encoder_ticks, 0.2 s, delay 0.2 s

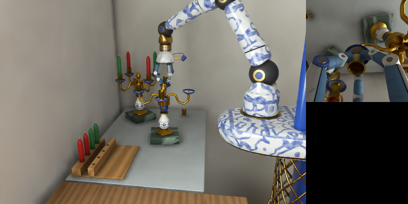R joints 27 24 3 95 2 61 -86, 490 -184 1062, 1 5 -100, 48 88 5, 19, tips 0 -18 145, 17 6 144, -13 12 144. Torso joints 587. Base. Camera 258 1178 1395, 20 -93 -30, -98 -21 -3
2356,2323,2084,3130,2068,2747,1067,19,0,-18,145,17,6,144,-13,12,144,587,0,0,2048

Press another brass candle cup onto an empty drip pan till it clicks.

2356,2318,2084,3125,2067,2759,1068,20,0,11,127,-19,-10,116,18,-13,116,587,0,0,2048
